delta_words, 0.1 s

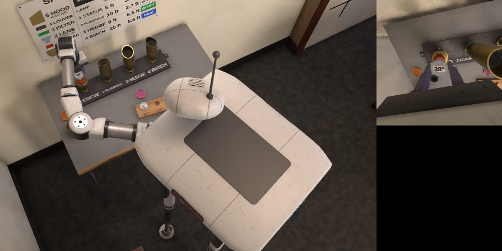R -435 1558 953, 0 100 0, 85 0 53, 41. Base. Camera 1719, 4 91 41, 100 -5 0

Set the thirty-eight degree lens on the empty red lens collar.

R right 1 down 13 close 6 B500500500
